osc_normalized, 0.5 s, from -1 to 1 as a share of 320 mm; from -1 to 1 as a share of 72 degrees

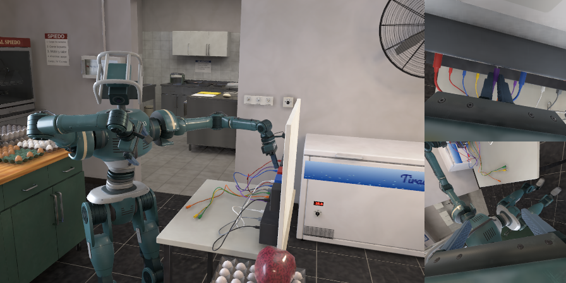R 418 -115 412, -48 61 -62, 35 -52 -78, 110. L 417 646 206, 28 20 -94, 58 -81 -1, 11. Base. Camera 1606 -739 771, -75 61 -24, 63 78 2

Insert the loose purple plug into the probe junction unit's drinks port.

[0.000, 0.000, 0.000, 0.000, 0.000, 0.000, -1.00, 0.033, 0.023, 0.002, 0.016, -0.020, 0.000, 1.00, -0.001, -0.001, 0.000]
